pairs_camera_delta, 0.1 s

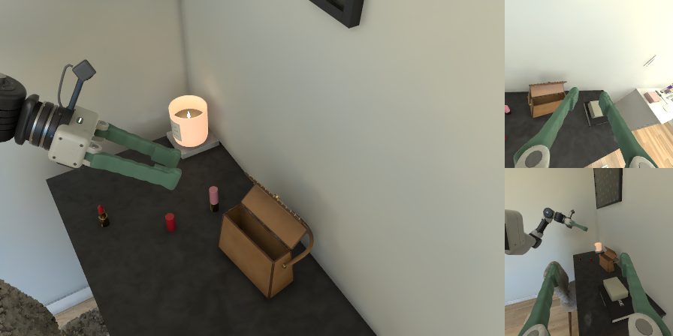R 94 377 354, -34 -63 70, 94 -26 22, 124. L -125 -1 718, 89 32 32, 13 49 -86, 44. Camera 959, 2 -70 -72

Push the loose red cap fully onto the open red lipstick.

R: position x=+0 y=+0 z=+0 | L: position x=-19 y=+5 z=+60 rotation rx=-3.9 ry=-12.9 rz=+2.0
